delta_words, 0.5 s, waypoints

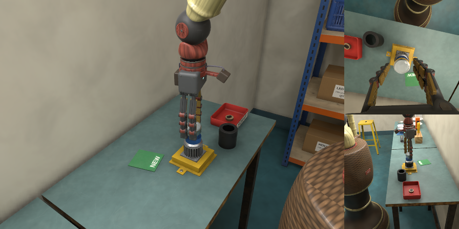R 42 437 628, 0 100 0, -37 0 -93, 73. Camera 567, -2 54 84, 100 4 0

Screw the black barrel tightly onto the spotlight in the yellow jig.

R right 1 up 25 ccw 8 open 1
